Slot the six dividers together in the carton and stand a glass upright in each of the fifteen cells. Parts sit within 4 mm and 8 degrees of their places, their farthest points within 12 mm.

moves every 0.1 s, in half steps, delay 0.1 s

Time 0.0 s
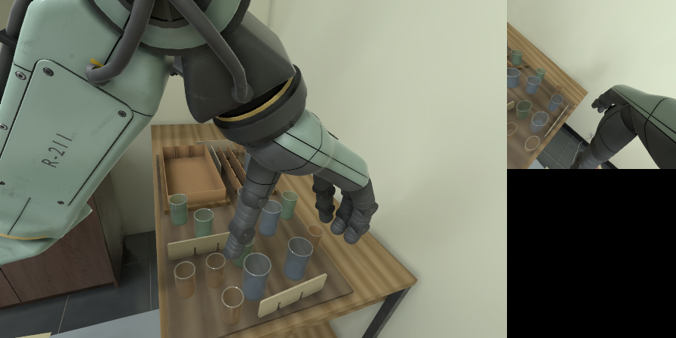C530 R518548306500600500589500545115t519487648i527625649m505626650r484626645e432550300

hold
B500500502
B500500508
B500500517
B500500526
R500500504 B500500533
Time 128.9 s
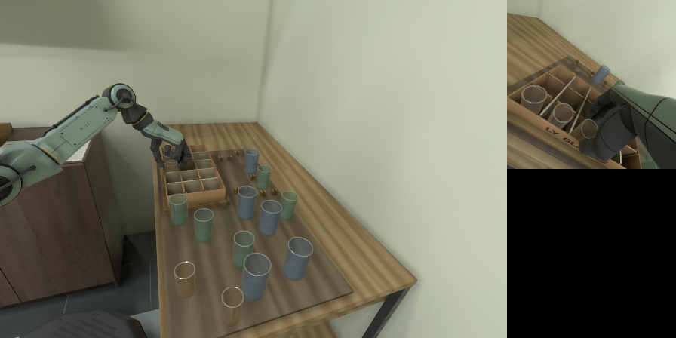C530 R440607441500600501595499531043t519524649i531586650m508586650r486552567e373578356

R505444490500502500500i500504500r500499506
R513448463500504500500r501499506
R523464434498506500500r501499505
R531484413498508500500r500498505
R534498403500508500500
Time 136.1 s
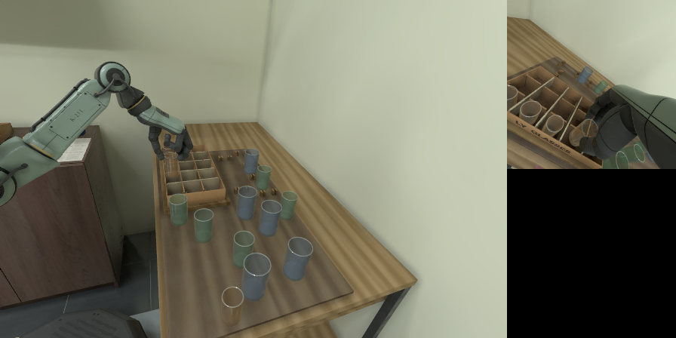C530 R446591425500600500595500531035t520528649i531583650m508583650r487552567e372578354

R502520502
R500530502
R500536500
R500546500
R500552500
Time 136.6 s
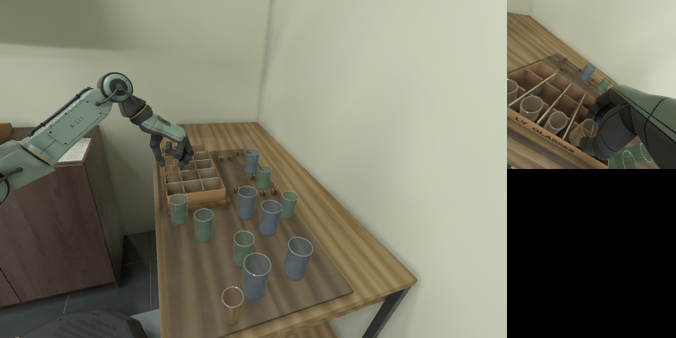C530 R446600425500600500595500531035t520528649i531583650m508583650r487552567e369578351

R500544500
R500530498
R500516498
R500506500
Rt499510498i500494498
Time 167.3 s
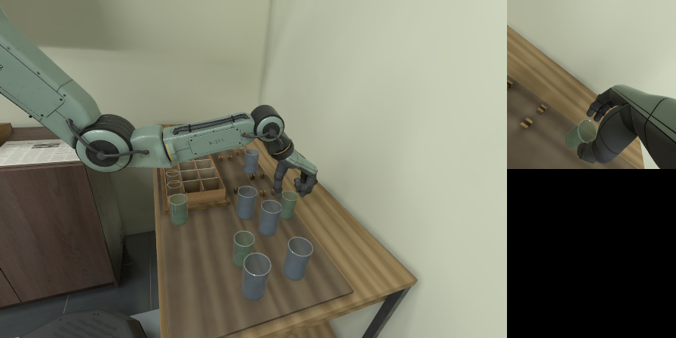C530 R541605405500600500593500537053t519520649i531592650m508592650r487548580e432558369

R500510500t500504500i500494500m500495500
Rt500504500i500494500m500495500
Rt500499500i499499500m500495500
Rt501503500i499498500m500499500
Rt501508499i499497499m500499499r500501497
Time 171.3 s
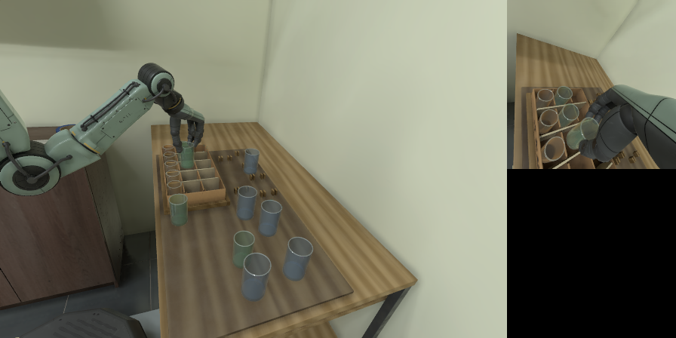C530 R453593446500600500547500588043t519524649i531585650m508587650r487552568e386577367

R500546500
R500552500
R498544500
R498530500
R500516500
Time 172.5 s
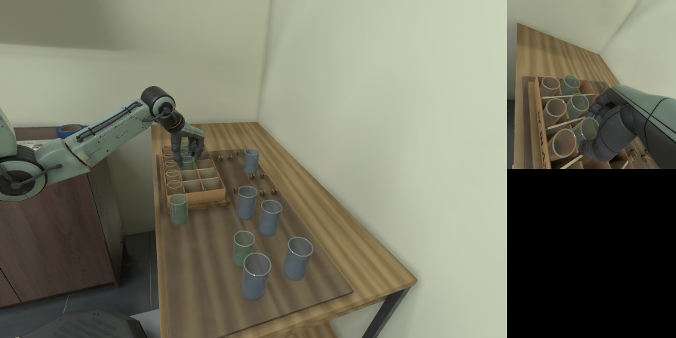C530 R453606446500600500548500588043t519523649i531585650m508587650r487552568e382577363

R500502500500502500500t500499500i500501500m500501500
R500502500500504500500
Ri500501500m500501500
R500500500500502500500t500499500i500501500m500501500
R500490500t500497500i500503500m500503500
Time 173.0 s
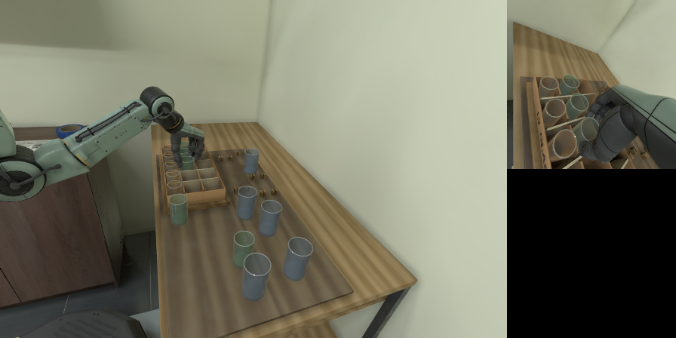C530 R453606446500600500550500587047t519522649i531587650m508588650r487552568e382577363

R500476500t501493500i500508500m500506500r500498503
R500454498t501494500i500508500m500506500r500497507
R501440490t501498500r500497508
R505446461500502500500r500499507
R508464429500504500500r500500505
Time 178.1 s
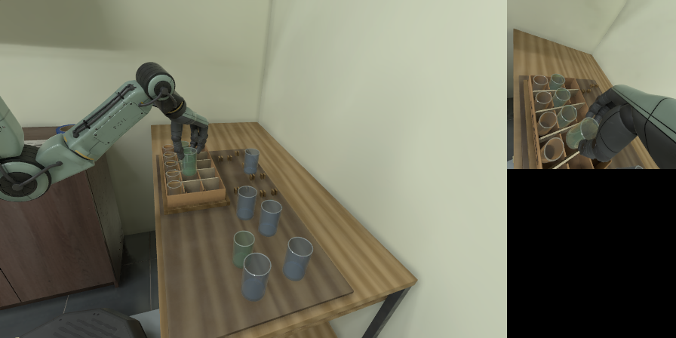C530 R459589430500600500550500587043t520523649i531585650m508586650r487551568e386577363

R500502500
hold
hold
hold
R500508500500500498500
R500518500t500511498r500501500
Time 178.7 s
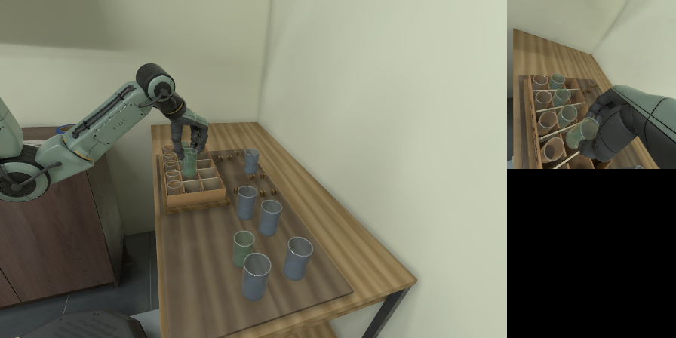C530 R459590430500600500550500587043t520523649i531585650m508586650r487551568e385577363

R500528500
R502536500500500498500
R502548500
R500554500
R498544500
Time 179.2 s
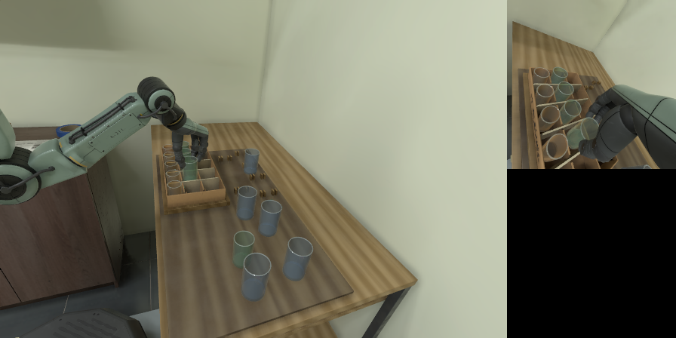C530 R459600430501600500550500587043t519523649i531585650m508586650r487552568e381578360

R498528498
R500516500
R500508500
hold
hold
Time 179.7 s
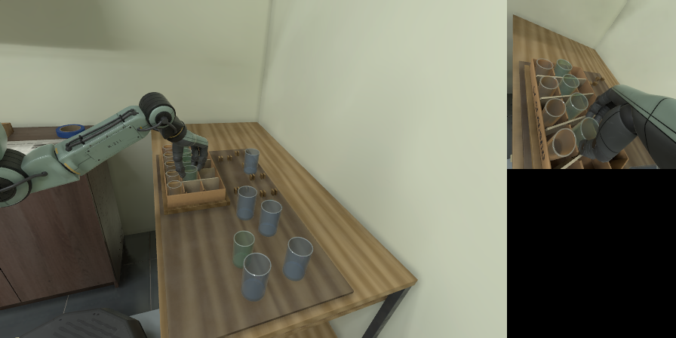C530 R459606430501600500550500587043t519523649i531585650m508586650r487552568e379578359

Rt500508499i499496500m501496499
R500502500500502500500t500503500i500499500m500499500
Rt500499500i500501500m499500500
R500502500500502500500m499501500
R500502500500504500500t500499500i500501500m500501500
R500500500i500501500m500501500
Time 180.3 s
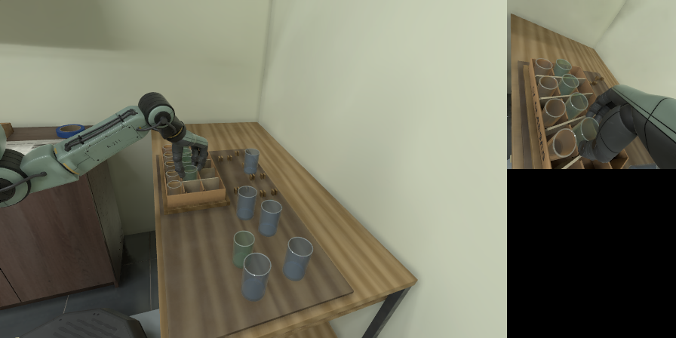C530 R459606430501600500552499586047t519522649i531587650m507588650r487552568e378578359

R500490500t500497500i500503500m500503500
R500478500t500494500i500508500m500507500r500499503
R502458498500502500500m501507500r500499506
R505442494t500497500i500505500r500499506
R520446470500508500500r500499506
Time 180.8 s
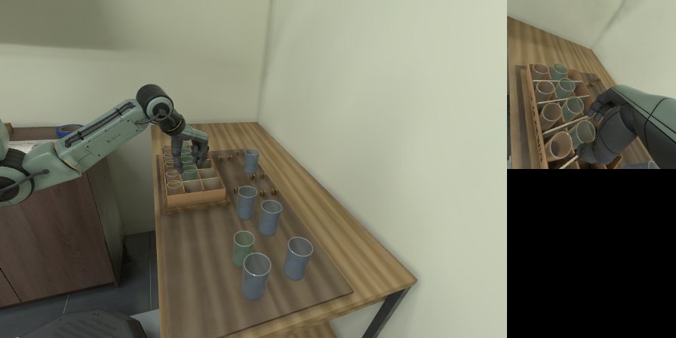C530 R460597429502600500553499585060t519516649i531595650m508596650r487551573e381578360

R536460445498518502500r500498505
R550480426500524502500r500498505
R557496417500526500500t500501500
R559506411498526500500
R559508411498528500500
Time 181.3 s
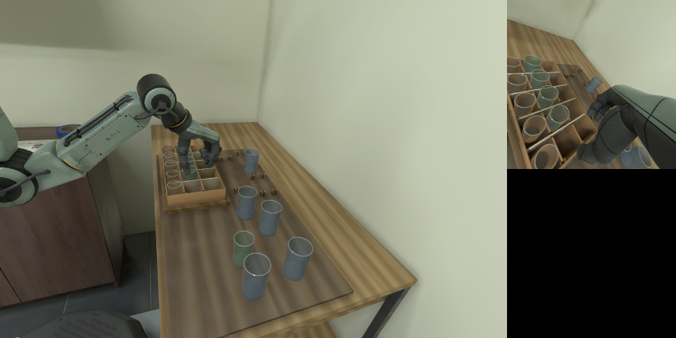C530 R473593409501600500569500572060t519516649i531595650m508596650r487548579e384577359

R559508411500528500500
R559510411498528500500
R559510411498528500500
R561508411498528498500
R561508411498528498500
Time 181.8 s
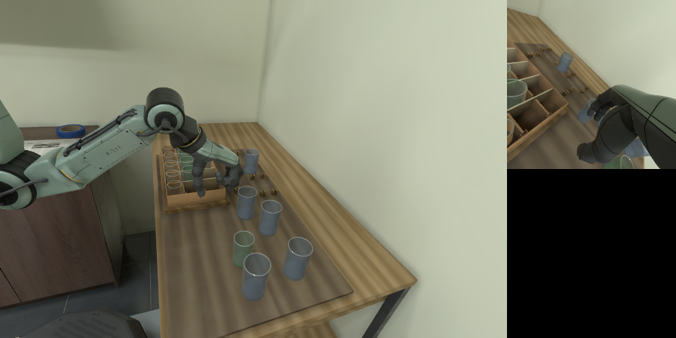C530 R489595385500600500586500551060t519516649i531595650m508596650r487548580e390577357

R559508411500528500500
R557510413500528500500
R554512419498526498500
R545514434498522498500
R536514449498516498500
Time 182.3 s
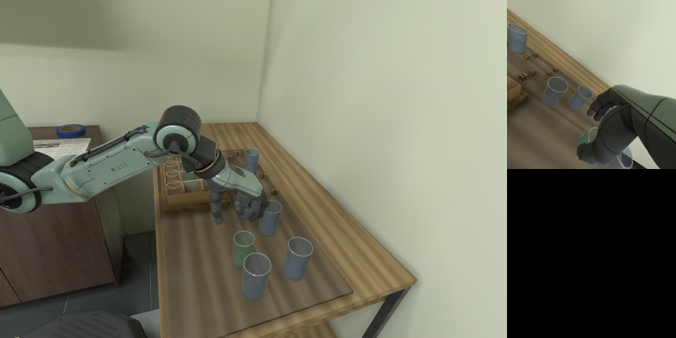C530 R504598363500600501596500529060t519516649i531595650m508596650r487548580e398575353

R523516466498510500500
R514516481500506500500
R507512491500504498500
R502508498
hold
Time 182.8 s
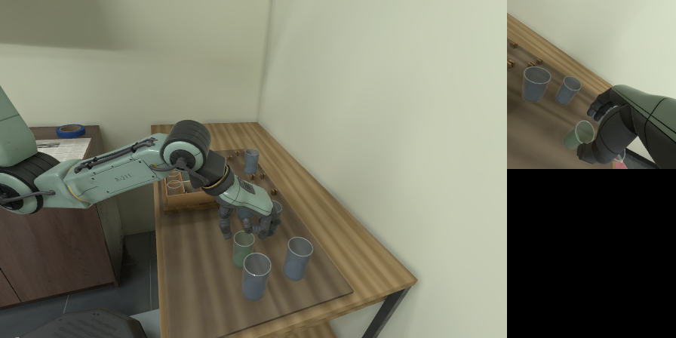C530 R508601357500600501597500524060t519516649i531595650m508596650r487548580e399575352

hold
hold
R500512500t500503500i500496500m500496500
R500526500t500505500i500495500m500494500
R500526500t500505500i500495500
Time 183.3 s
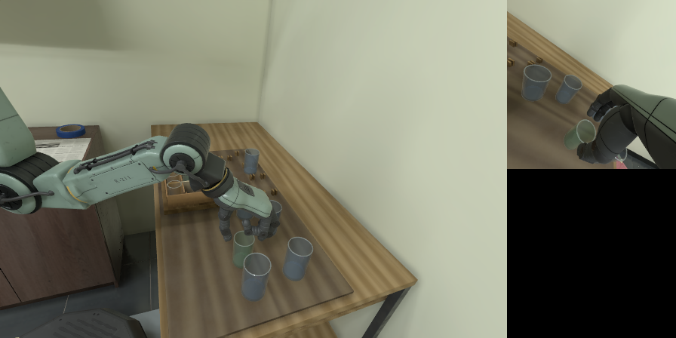C530 R508604357500600500597500524054t519519649i531592650m508592650r487548580e398575353

R498520500t500504500i500494500m500494500
Rt500504500i500494500m500494500
R500504500t500504500i500494500m500494500
Rt500501500i500499500m500499500
Rt500505499i500498499m500498499r500500499
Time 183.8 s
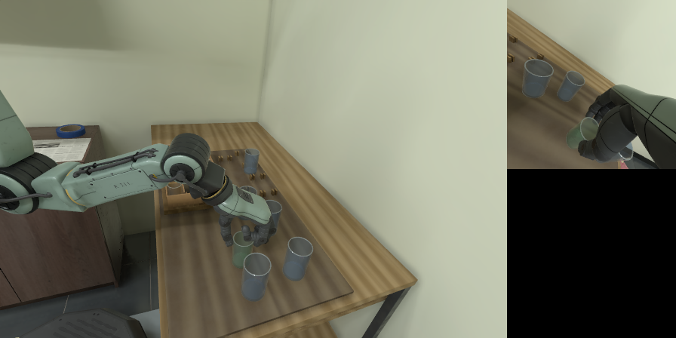C530 R508607357500600500597500524045t519522649i531586650m508586651r487548580e397575353

Rt501509498i499497499m500497498r500500497
R498498500t501511498i499495499m500495498r500500496
R498490500r500500496
R498478504500498500500i500494499m500494499r500500497
R487468517500492500500r500500497
R473462536500486500500r500500497
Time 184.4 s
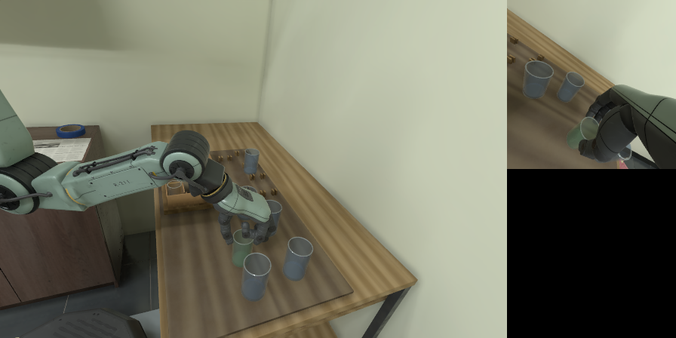C530 R507604358500600500597500525043t520524648i531586650m508586650r487548574e398575353

R457464558500478500500r500501497
R446470573500472500500r500501497
R440474581500468502500
R437476583500466502500r500501498
R437476585500466502500
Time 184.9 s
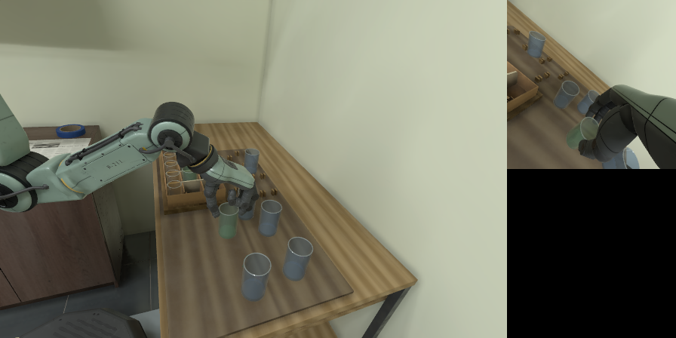C530 R493595376500600500588500547043t520524648i531586650m508586650r487549570e391576356

R437478585502466502500r500501498
R437478585502466502500
R439478583502466502500r499502499
R440478581502468502500
R442480577502470502500
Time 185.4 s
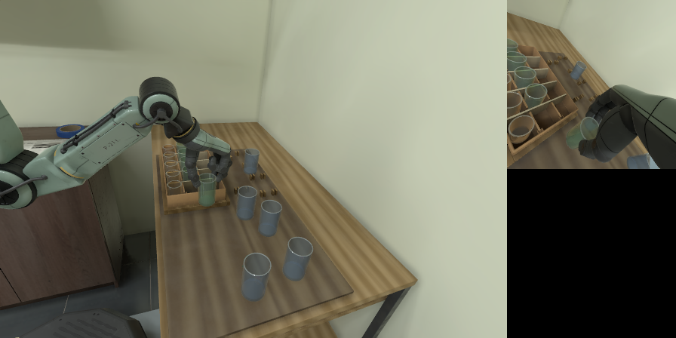C530 R476589399500600499569500572043t520524648i531586650m508586650r486552567e387577358

R451488566500474502500
R462496553500478500500
R475504536502484500500
R484508521502492502500
R493508511502496502500
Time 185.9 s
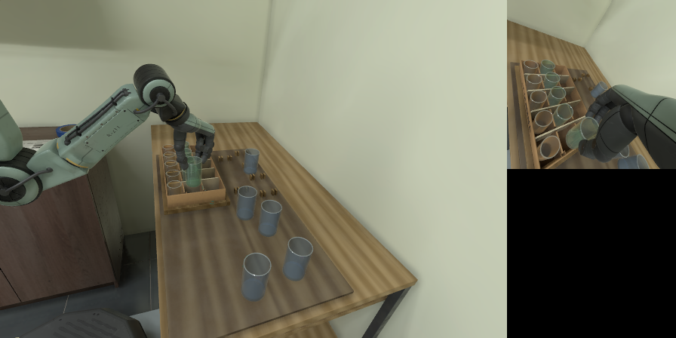C530 R466588413501600499553500585043t520524648i531586650m508586650r486552567e386577360

R498506504
hold
R500502500
hold
hold
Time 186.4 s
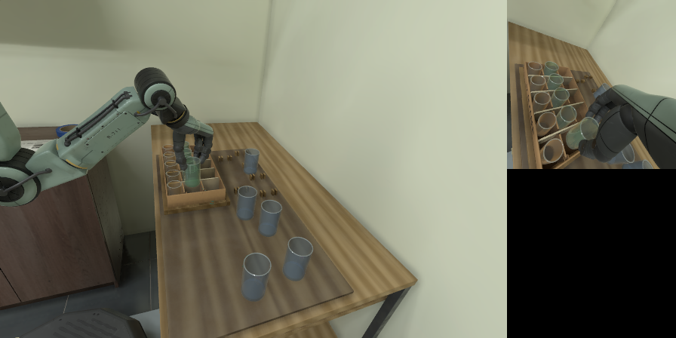C530 R465589414500600500552500585043t520524648i531586650m508586650r486552567e385577360

hold
R500508500
R502518500
R500528500
R500538500
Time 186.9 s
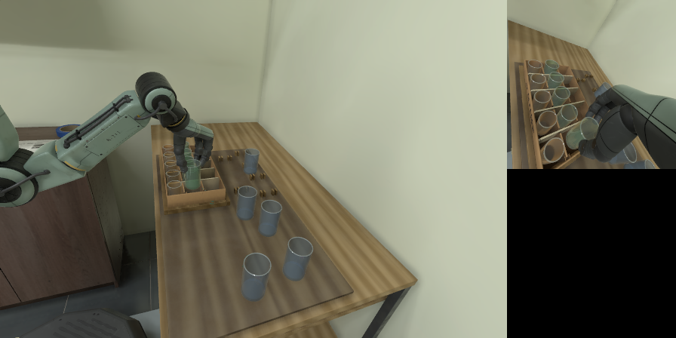C530 R465593414500600500552500585043t520524648i531586650m508586650r486552567e384577359

R500548500
R500552500
R500544498
R500530498
R500516500
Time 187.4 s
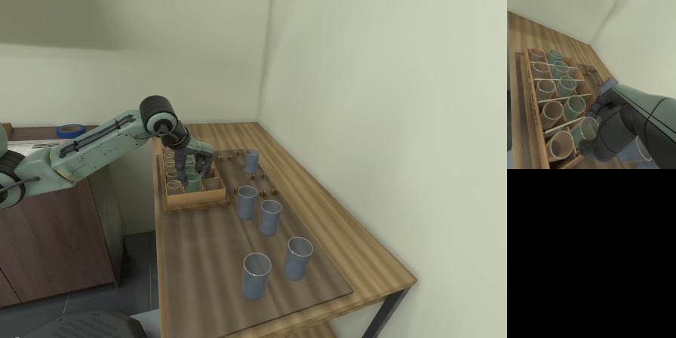C530 R465605414500600500552500585043t520524648i531586650m508586650r486552567e379578357

R498508500
R500502500500500498500
R500500500
hold
hold
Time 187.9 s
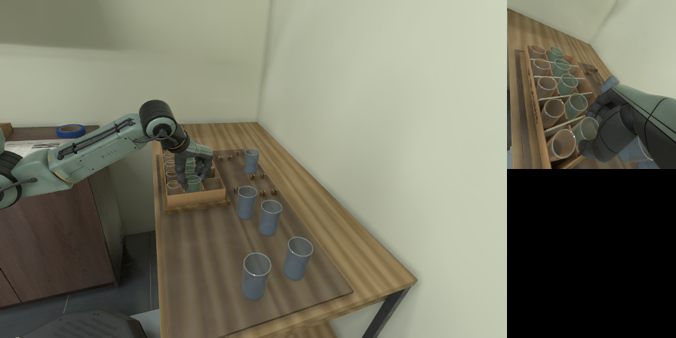C530 R465606414501600500552500585043t520523648i531586650m508586650r486552567e378578357

Rt500505499i499497499m500497499
R500500500500502500500t500501500i500500501m500499500
R500500500500504500500t500499500i500501500m500501500
Ri500501500m500501500
R500500500500504500500t500499500m500501500
R500498500i500502500m500502500
R500490500t500495500i500505500m500505500r500500501
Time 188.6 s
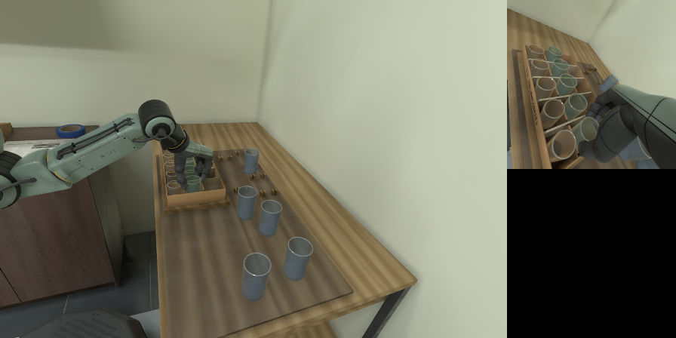C530 R465606414501600500555500584047t519521649i531587650m509587650r486552567e377578357

R500476500t500492500i500509500m500509500r500498505
R502456500t500491500i500511500m500511500r500499506
R510442497500504500500r500499506
R539448489500512502500t500498500r501499506
R571464480500522502500r501498505
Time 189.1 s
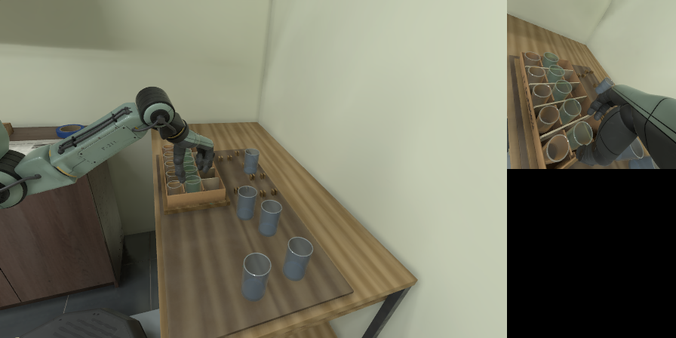C530 R467596414501600500557499582069t519512649i531600650m509600650r486550574e384577359

R592486474500528500500r500498504
R604502471500532500500r500499502
R604508471500532500500
R600510472498532498500
R586514477498528498500
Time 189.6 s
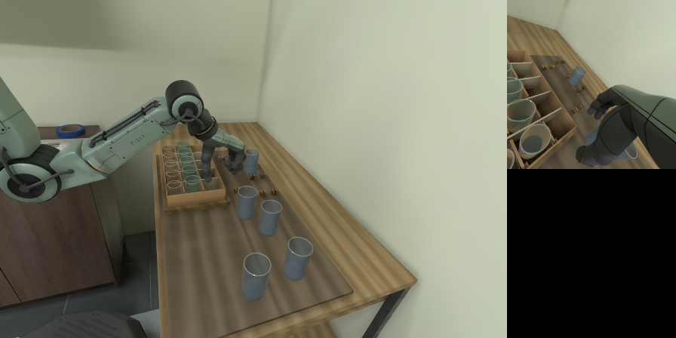C530 R493594406499600500577500564069t519512649i531600650m509600650r487548579e401574363

R571516480500522498500
R549516486500516498500
R529516492500510498500
R514514497
R504510500
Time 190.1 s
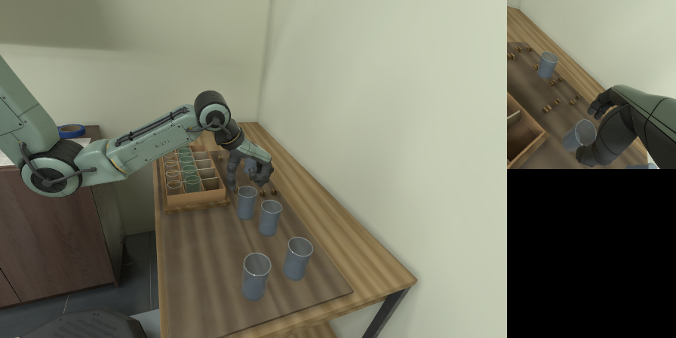C530 R508598402499600500586501550069t519512649i531600650m509600650r487548579e407572363

R500504500
hold
hold
R500514500t500504500i499497500m500496500
R500526500t500505500i499495500m500494500
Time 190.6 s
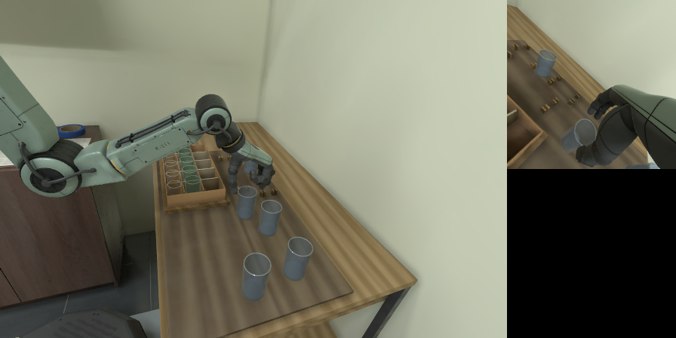C530 R508599402500600500586500550069t519512649i531600650m509600650r487548579e406572363

R500526500t500505500i500495500
R500520500t500504500i500495500m500494500
R500510500t500504500i500495500m500494500
Rt500504500i500495500m500494500
Rt500499500i500495500m500500499
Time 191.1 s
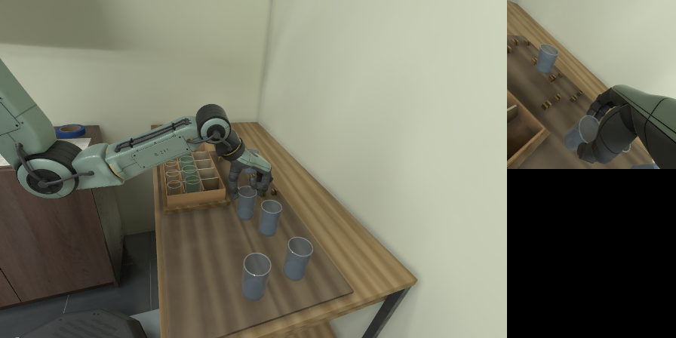C530 R508604402500600500586500550054t519518649i531592650m509592651r487548579e405573363

Ri500494500
Rt500503500i500499500m500497499
Rt501509499i500499499m500494499r500500498
R500490500t501513499i499497499m499493499r500500496
R500476500
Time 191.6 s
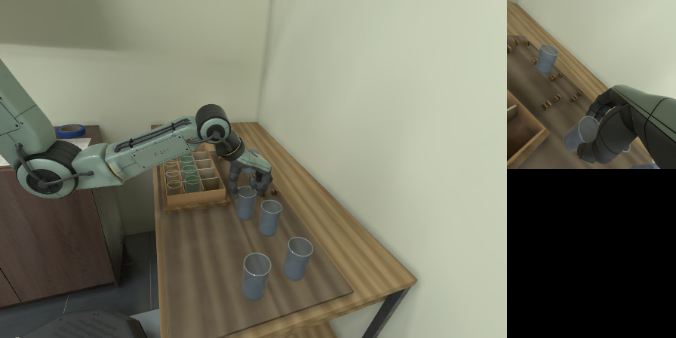C530 R508604402500600500586500550052t520518649i531590650m509590650r487548578e405572363

R500454500i499495499r500500496
R496436504r500500497
R484434523500494500500r500500497
R468442547500488500500r500501497
R451460568500482500500
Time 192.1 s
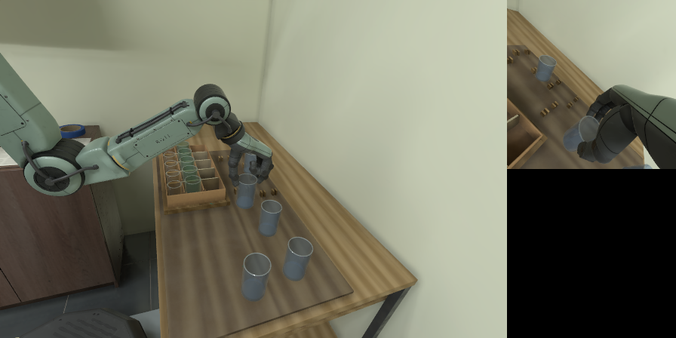C530 R506590406500600500585500553051t520519649i530589650m508590650r487549572e408571365

R442478581500478500500t500511499r500501497
R437488587500478502500
R435488590500476502500r500501498
R435490590500476500500
R435490592500476500500m501494499r500502499
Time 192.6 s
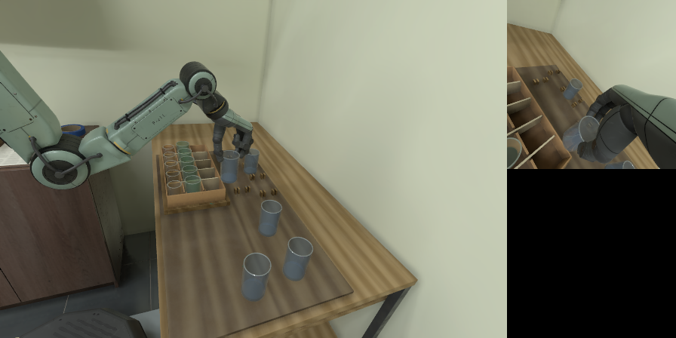C530 R489585428500600500572500569051t519519649i530589650m508590650r487550569e404572372

R437490591502476502500
R437490589502476502500
R437492589500476502500
R437492587500476502500
R444496577502480500500
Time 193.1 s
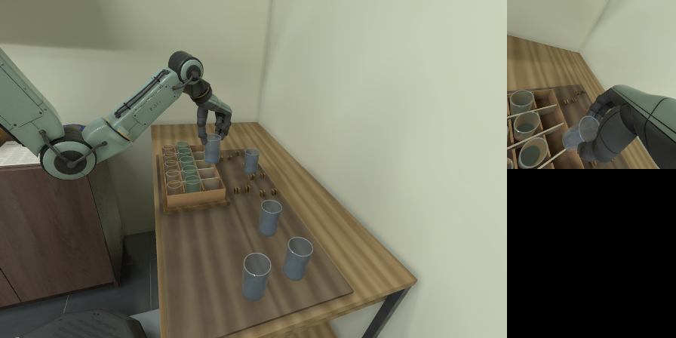C530 R472583453500600499555501584052t519519649i530589650m509590650r487552568e403570381

R455504564502484500500
R468514545502488502500
R480518528502492502500
R491516513
R496510504
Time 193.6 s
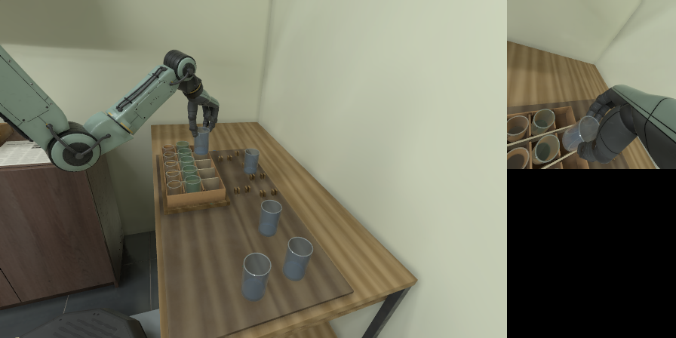C530 R462586467500600499544501590052t519519649i530589650m509590650r487552568e401570384

hold
R500502500
hold
hold
hold
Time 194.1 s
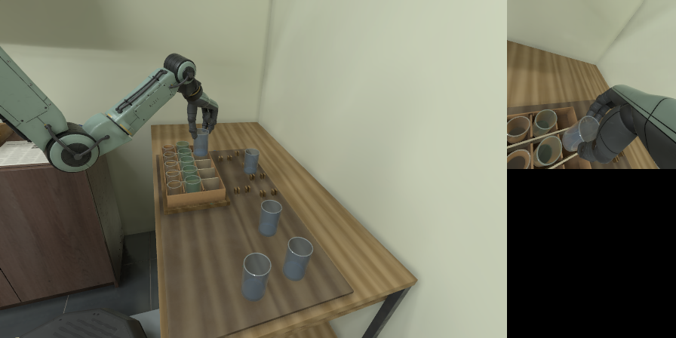C530 R462587467500600500544500590052t519519649i530589650m509590650r487552568e400570383

R500508498500500496500
R500518500498500494500
R500528500
R500536500500500498500
R500546500
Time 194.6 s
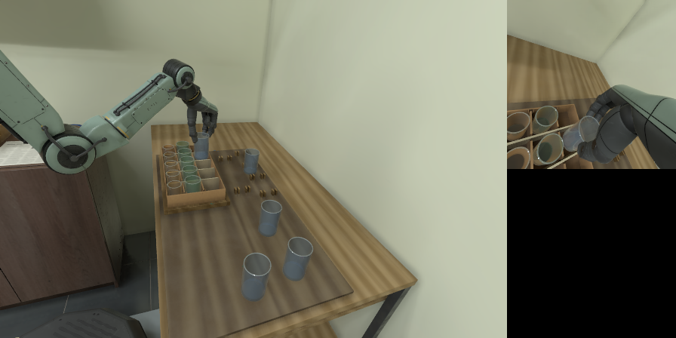C530 R462593467502600499544500590052t519519649i530589650m509590650r487552568e398571382

R500552500
R500544500
R500532498
R500516498
R500506500t499511498i500496500m499493498
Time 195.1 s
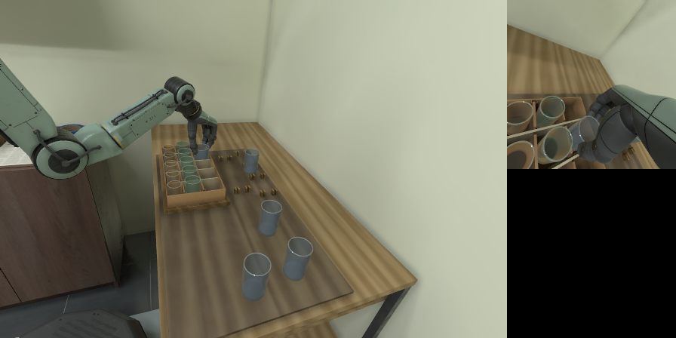C530 R462603467502600499544500590052t519519649i530589650m509590650r487552568e395573379

R500502500
hold
hold
Rt500505500i500498500m500497499
R500502500500502500500t501500500i500501500m500500501
Rt500499500m500501500
